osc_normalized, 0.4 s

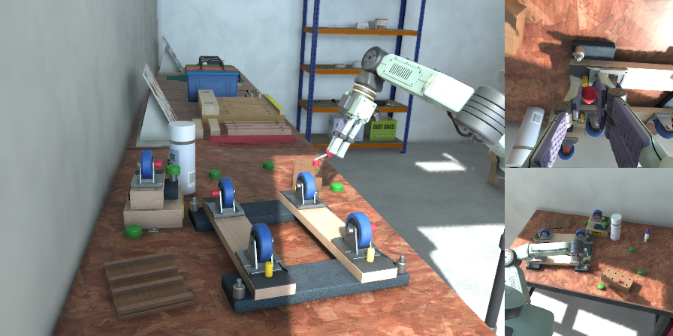R 689 -122 173, 44 11 -89, -24 97 0, 18. Base. Camera 1087 1064 513, -14 -94 -31, -99 14 3

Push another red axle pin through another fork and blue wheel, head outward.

[-0.002, 0.247, -0.109, 0.102, -0.401, -0.080, 1.00, 0.000, 0.000, 0.000]
